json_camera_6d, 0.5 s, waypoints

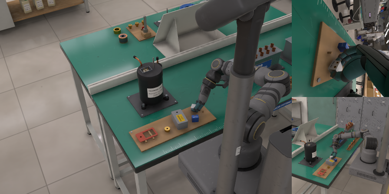R 229 46 1569, -42 57 71, -31 64 -70, 25, tips 13 20 104, 20 58 105, 5 58 105. Base. Camera 1099, -7 -75 -66
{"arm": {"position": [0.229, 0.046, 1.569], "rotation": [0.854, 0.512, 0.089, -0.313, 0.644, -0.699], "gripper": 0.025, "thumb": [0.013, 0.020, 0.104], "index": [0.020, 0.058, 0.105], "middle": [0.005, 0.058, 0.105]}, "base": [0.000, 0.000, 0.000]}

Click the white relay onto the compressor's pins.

{"arm": {"position": [0.229, 0.041, 1.565], "rotation": [0.810, 0.580, -0.091, -0.429, 0.480, -0.765], "gripper": 0.010, "thumb": [0.014, 0.031, 0.102], "index": [0.020, 0.052, 0.104], "middle": [0.005, 0.052, 0.103]}, "base": [0.000, 0.000, 0.000]}
